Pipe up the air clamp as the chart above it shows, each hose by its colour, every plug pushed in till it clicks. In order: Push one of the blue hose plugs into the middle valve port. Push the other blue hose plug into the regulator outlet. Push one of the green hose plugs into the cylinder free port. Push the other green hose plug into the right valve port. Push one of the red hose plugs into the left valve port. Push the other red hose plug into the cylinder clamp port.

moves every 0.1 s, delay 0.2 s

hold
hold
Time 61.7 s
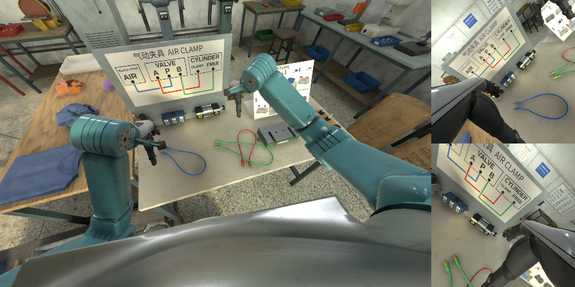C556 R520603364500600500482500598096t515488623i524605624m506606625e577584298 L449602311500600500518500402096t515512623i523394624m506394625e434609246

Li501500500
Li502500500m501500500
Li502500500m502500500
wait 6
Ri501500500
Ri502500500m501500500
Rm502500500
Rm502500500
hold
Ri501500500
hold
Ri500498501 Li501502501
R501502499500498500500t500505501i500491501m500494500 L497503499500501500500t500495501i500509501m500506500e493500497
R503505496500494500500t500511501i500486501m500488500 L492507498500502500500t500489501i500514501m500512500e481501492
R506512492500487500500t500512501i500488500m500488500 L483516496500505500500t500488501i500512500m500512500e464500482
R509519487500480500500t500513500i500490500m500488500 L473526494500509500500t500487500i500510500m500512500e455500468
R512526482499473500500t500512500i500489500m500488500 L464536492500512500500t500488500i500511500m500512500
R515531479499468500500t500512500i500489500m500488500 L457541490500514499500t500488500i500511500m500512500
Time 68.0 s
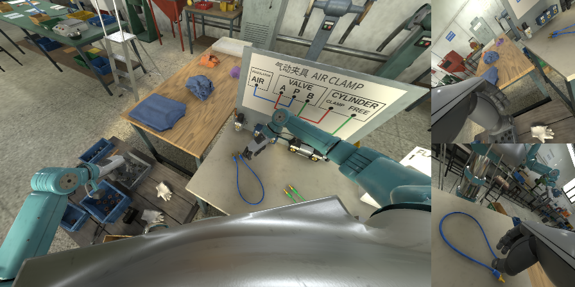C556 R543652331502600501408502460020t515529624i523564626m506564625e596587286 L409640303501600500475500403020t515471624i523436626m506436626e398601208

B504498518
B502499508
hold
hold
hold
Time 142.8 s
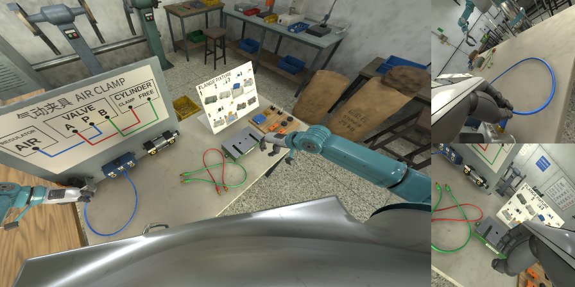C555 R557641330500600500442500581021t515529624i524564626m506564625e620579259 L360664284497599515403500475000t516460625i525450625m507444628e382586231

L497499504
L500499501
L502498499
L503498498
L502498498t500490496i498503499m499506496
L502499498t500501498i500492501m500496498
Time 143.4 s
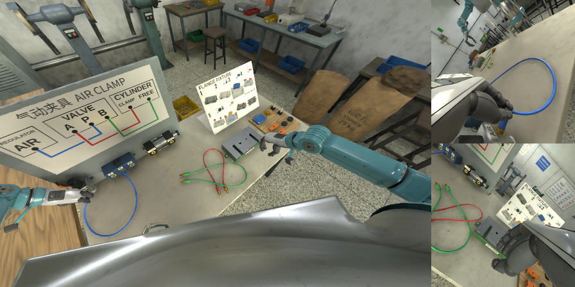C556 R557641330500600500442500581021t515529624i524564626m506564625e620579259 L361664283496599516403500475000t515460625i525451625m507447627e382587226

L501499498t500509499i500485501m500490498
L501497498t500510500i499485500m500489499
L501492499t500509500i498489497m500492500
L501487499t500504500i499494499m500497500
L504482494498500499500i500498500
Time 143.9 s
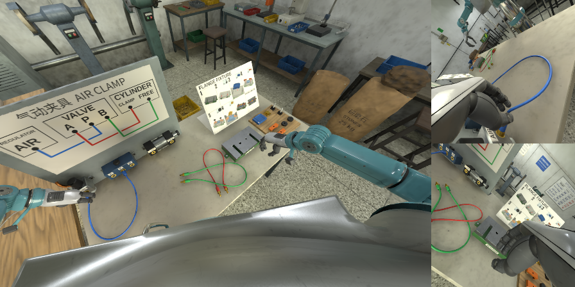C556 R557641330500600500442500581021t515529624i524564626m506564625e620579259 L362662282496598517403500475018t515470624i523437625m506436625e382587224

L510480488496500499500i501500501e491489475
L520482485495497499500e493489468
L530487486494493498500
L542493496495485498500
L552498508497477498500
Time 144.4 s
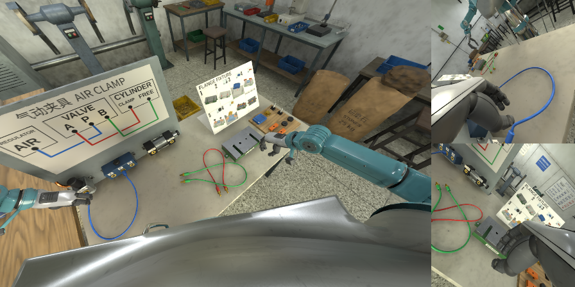C556 R557641330500600500442500581021t515529624i524564626m506564625e620579259 L370653277496599510405499470021t515471624i524435626m506435625e379582210

L557500516498472498500
L556501519498471499500
L549501518499474499500
L540501515500479498500
L528501511500486498500
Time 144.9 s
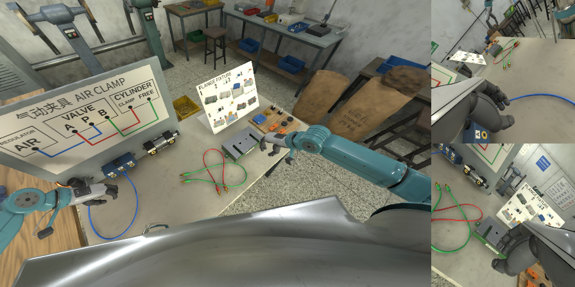C556 R557641330500600500442500581021t515529624i524564626m506564625e620579259 L397653283495600502428498431021t515471624i524435626m506435625e385587199

L517500507500491499500
L508500503
hold
L500500500500500500500
hold
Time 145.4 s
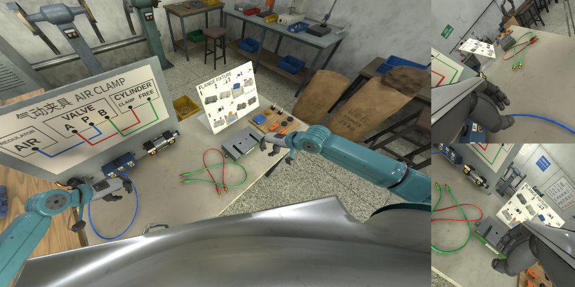C556 R557641330500600500442500581021t515529624i524564626m506564625e620579259 L405653286496600501439499421021t515471624i524435626m506435625e389591198

hold
B501499500
B504492499
B511479497
B518466496
B523457495
B525454494
B523458494
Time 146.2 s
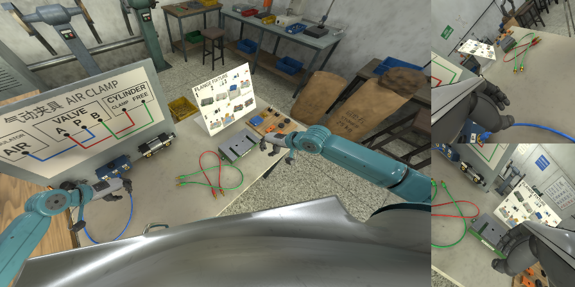C555 R557640330500600500442500581021t515529624i524564626m506564625e623579261 L406653287496600502439499421021t515471624i524435626m506435625e392591201

B517469496
B509483498
hold
hold
hold
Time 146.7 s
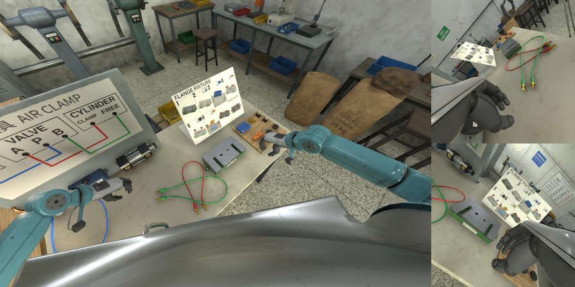C556 R557641330500600500442500581021t515529624i524564626m506564625e619579258 L405653286496600501439498421021t515471624i524435626m506435625e388591198

hold
hold
hold
hold
L505501502500497500500
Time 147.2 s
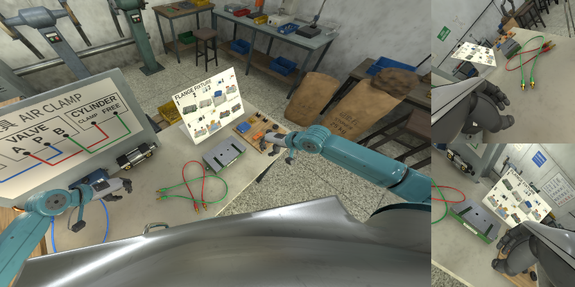C556 R557641330500600500442500581021t515529624i524564626m506564625e620579259 L405653286496600501439499421021t515471624i524435626m506435625e389591198

L513503505500493500500
L526505509499487499500
L537507513499481499500
L548510518499475499500
L554511521499471499500e574541509
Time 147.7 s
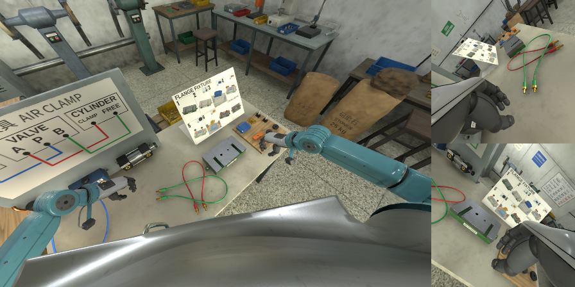C556 R557641330500600500442500581021t515529624i524564626m506564625e620579259 L413655289497600500450498413021t515471624i524435626m506435625e398598199

L552509520499472499500
L544507516500476499500e562520510
L530505511500484500500e538509508
L518504506500490500500e520504505
L508503503
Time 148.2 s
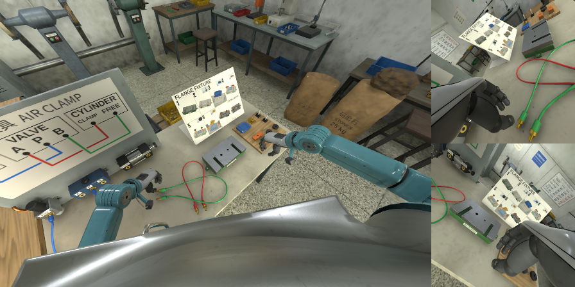C556 R557641330500600500442500581021t515529624i524564626m506564625e620579259 L438659298500600498494498400021t515471624i524435626m506435625e429612204

L503501501
hold
hold
hold
hold
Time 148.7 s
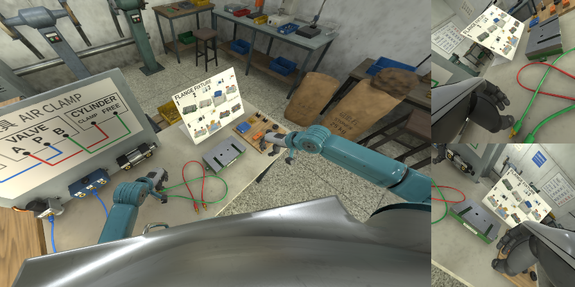C556 R557641330500600500442500581021t515529624i524564626m506564625e620579259 L441660299500600497500497400021t515471624i524435626m506435625e431612205

L500505500500499500500e498500500
L501512500500497500500e497500501
L502522502500496500500e494500503
L503529502500495500500e492499505
L502530501500495500500e491499506
L501526500t500498500i500504500m500503500e491500506
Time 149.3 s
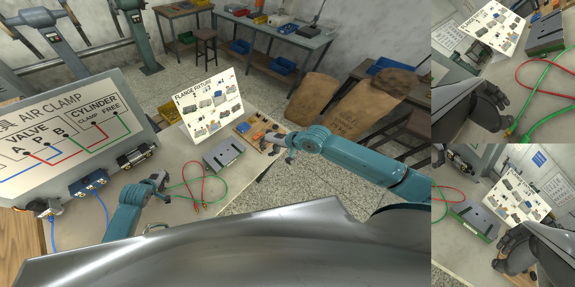C556 R557641330500600500442500581021t515529624i524564626m506564625e620579259 L442668300500600497506497400021t515471624i524435626m506435625e429612206

L501520501t500495500i500506500m500505500e495500505
L501514500i500506500m500505500e499500503
L500507500t500496500i500506500m500505500
Lt500496500i500506500m500505500
Lt500496500i500506500m500505500
